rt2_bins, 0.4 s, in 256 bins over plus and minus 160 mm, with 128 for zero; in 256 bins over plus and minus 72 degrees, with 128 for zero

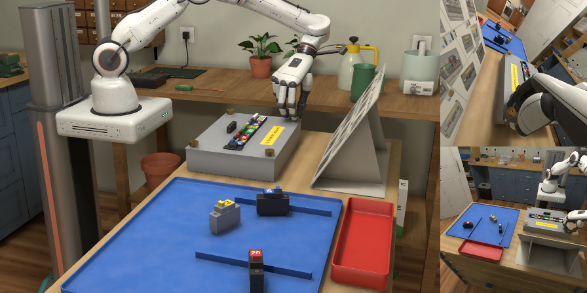R 637 159 94, 0 1 -100, -40 -92 -1, 17, tips 22 47 176, 33 86 178, 8 84 177, -13 58 84, -30 58 76. Base. Camera 953 -1417 599, -32 88 -36, 94 34 -2

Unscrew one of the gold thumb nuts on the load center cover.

0 128 128 127 128 128 206 252 128 128 128 128 128 128 128 128 128 128 129 126 127 129 127 128 128 128
